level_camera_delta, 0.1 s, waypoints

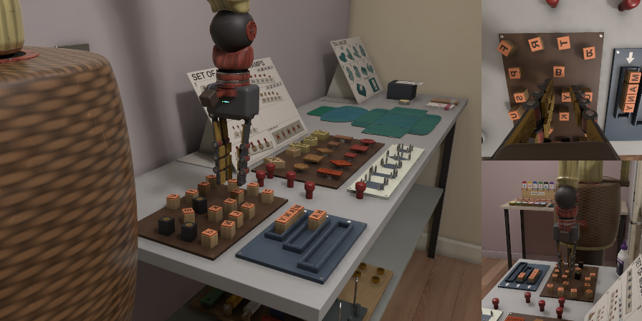R -13 323 879, 0 100 0, 88 0 -48, 26. Camera 395, 0 32 95, 100 -1 0

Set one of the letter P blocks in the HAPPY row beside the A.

R444504542500503501500
